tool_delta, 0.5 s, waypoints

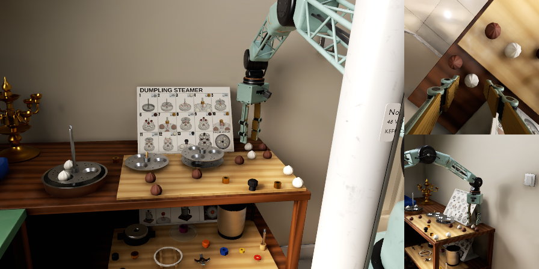R 226 480 1405, 0 100 0, -75 0 -67, 60. Camera 546, 1 32 95, 100 -3 0

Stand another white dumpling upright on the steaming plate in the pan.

R499500531500500500500
